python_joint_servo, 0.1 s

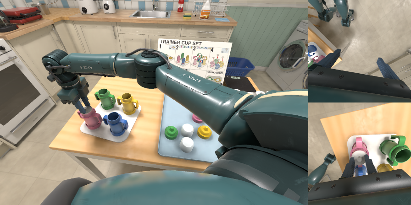R joints 86 -3 -89 47 -94 88 -4, 568 19 129, 0 0 -100, 80 -60 0, 30. L joints 22 109 14 123 -54 108 -142, 262 361 372, 0 0 -100, 0 100 0, 110. Torso joints 345. Base. Head -32 45. Camera 99 -43 525, 60 -37 -71, -53 -85 0
right.servo_j([1.502, -0.044, -1.559, 0.819, -1.634, 1.539, -0.061])
right.gripper.move(0.030)
left.servo_j([0.377, 1.906, 0.240, 2.149, -0.934, 1.882, -2.484])
left.gripper.move(0.110)
torso.move(0.345)
base.move(0.000, 0.000, 0.000)
head.move(-0.554, 0.787)

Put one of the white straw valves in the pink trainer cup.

right.servo_j([1.546, 0.011, -1.539, 0.905, -1.612, 1.583, -0.032])
left.servo_j([0.375, 1.908, 0.241, 2.150, -0.933, 1.881, -2.484])
